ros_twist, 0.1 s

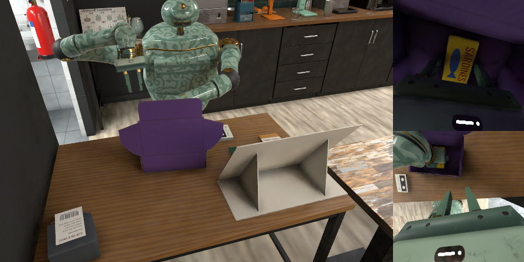R 446 -215 261, 33 9 -94, 27 -96 1, 33. L 591 -85 18, 20 0 -98, -3 -100 0, 76. Base. Camera 1506 -112 739, -83 11 -55, 14 99 -1

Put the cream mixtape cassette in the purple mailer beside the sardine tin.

right_twist: {linear: {x: 0.000, y: 0.000, z: 0.000}, angular: {x: 0.00, y: 0.00, z: 0.00}}
right_gripper: {position: 0.033}
left_twist: {linear: {x: 0.000, y: 0.000, z: 0.000}, angular: {x: 0.00, y: 0.00, z: 0.00}}
left_gripper: {position: 0.076}
cmd_vel: {linear: {x: 0.000, y: 0.000}, angular: {z: 0.00}}
